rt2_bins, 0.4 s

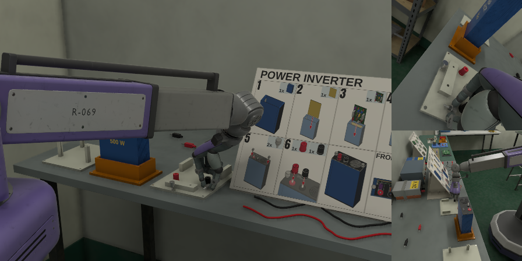R 675 -250 14, -2 -4 -100, 52 85 -4, 0, tips 15 35 122, 16 62 122, 7 36 87, -8 32 78, -18 32 70. Base. Camera -546 -453 535, 94 18 -29, 18 -98 -2

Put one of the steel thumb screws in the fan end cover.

0 128 128 128 128 128 128 254 132 151 113 133 103 115 128 126 124 128 127 124 130 127 122 128 128 128
